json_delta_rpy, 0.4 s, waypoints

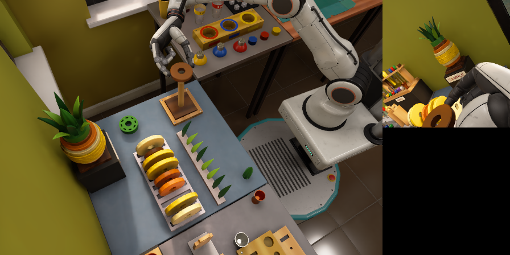R 553 -287 228, -8 95 -31, 100 9 0, 44, tips 22 22 177, 21 111 178, 9 64 89, -14 61 79, -31 60 72. Base. Camera 793 313 982, -22 -43 -88, -92 39 4

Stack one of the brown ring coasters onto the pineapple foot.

{"arm": {"position": {"x": 0.2, "y": 0.0, "z": -119.7}, "rotation": {"roll": -4.5, "pitch": 1.8, "yaw": 0.0}, "grip": 0.21, "thumb": {"thumb_x": 1.8, "thumb_y": 21.1, "thumb_z": -3.1}, "index": {"index_x": 1.9, "index_y": -20.0, "index_z": -2.9}, "middle": {"middle_x": 0.0, "middle_y": -0.6, "middle_z": 0.3}, "ring": {"ring_x": -0.6, "ring_y": -0.4, "ring_z": 0.2}, "little": {"little_x": 0.9, "little_y": -0.7, "little_z": 0.2}}}
